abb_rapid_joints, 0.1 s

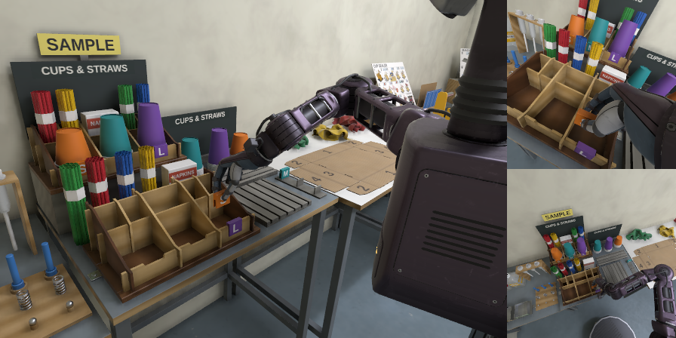R joints 104 54 -110 133 46 -66 117, 470 -104 110, 13 38 -92, 95 -30 1, 7, tips 13 29 104, 20 49 105, 5 49 105, -8 36 47, -18 35 42. Torso joints 567. Base. Camera 116 448 452, 41 -82 -39, -88 -47 5
MoveAbsJ [103.7,54.0,-109.7,133.4,46.0,-66.2,117.4], vmax, fine, tool0;
g_MoveTo 7.3;
Set_thumb [12.6,28.9,104.4];
Set_index [20.4,48.7,105.4];
Set_middle [5.4,48.9,105.3];
Set_ring [-8.3,35.9,47.0];
Set_little [-18.5,35.1,42.3];
Set_torso [566.6];
Set_base [0.0,0.0,0.0];

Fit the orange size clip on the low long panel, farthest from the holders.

MoveAbsJ [101.2,41.3,-107.1,128.8,45.6,-70.9,124.5], vmax, fine, tool0;
g_MoveTo 0.0;
Set_thumb [13.5,38.9,101.4];
Set_index [19.3,44.1,103.4];
Set_middle [5.1,44.1,103.3];
Set_ring [-8.4,35.2,47.8];
Set_little [-18.2,35.2,42.2];
Set_torso [569.1];
Set_base [0.1,0.0,0.0];
